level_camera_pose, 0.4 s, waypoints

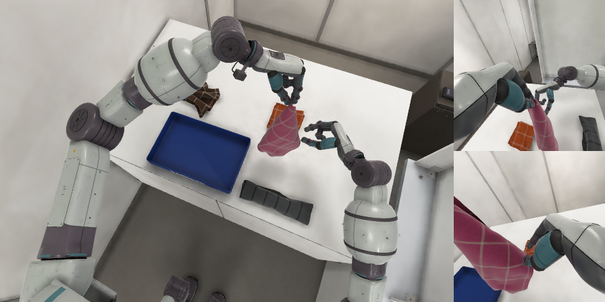R 260 857 388, -76 57 30, 37 -1 93, 10, tips 22 37 153, 23 79 155, 9 54 93. L 158 642 407, 27 92 -29, -95 21 -22, 0, tips 21 -50 154, 26 -67 156, 9 -56 78. Base. Camera 1847, -4 93 36, 100 4 0
R565714347424557530537499593010t500500500i500500500m500500500 L539661352527592471405521478000t500500500i500500500m500500500 B500500500

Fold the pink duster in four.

R565714347424557530537499593009m500500501 L539660352527591468405520478000t502479492i502521492
